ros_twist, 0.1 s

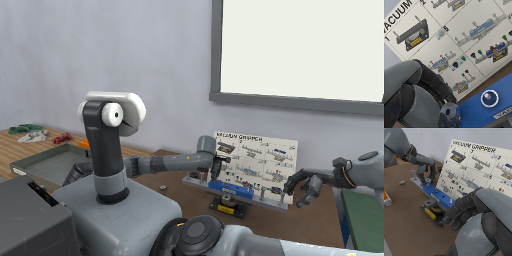R 463 -301 246, -38 44 -81, 77 64 0, 47, tips 17 15 124, 26 78 125, 6 79 124, -13 40 67. L 579 46 139, 2 6 -100, -97 -25 -3, 20, tips 17 -27 124, 25 -63 124, 6 -63 125, -14 -43 56. Base. Camera -158 -370 648, 76 56 -31, 59 -81 -1

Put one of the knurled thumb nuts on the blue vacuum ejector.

right_twist: {linear: {x: 0.000, y: 0.000, z: 0.000}, angular: {x: 0.00, y: 0.00, z: 0.00}}
right_gripper: {position: 0.047}
right_thumb: {thumb_x: 0.000, thumb_y: 0.000, thumb_z: 0.000}
right_index: {index_x: 0.000, index_y: 0.000, index_z: 0.000}
right_middle: {middle_x: 0.000, middle_y: 0.000, middle_z: 0.000}
right_ring: {ring_x: 0.000, ring_y: 0.000, ring_z: 0.000}
left_twist: {linear: {x: 0.001, y: -0.002, z: -0.024}, angular: {x: 0.00, y: 0.00, z: 0.00}}
left_gripper: {position: 0.005}
left_thumb: {thumb_x: 0.000, thumb_y: 0.000, thumb_z: 0.000}
left_index: {index_x: 0.000, index_y: 0.000, index_z: 0.000}
left_middle: {middle_x: 0.000, middle_y: 0.000, middle_z: 0.000}
left_ring: {ring_x: 0.000, ring_y: 0.000, ring_z: 0.000}
cmd_vel: {linear: {x: 0.000, y: 0.000}, angular: {z: 0.00}}
